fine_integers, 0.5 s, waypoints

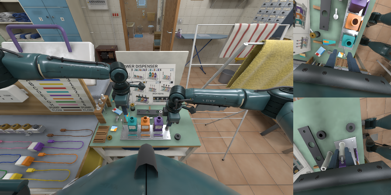R 411 -125 88, 0 1 -100, -100 1 0, 17. L 430 103 178, -1 0 -100, -100 0 1, 32. Base. Head 0 44. Camera 112 0 564, 72 0 -69, 0 -100 0
41063,-12545,8800,-22054,22329,87,1719,42959,10266,17820,22222,-22165,-136,3214,0,0,0,-22,7603

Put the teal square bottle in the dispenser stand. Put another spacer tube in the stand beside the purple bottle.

41080,-12641,7841,-22055,22346,31,1129,42968,10239,17812,22221,-22165,-142,3214,-21,-13,0,-29,7602
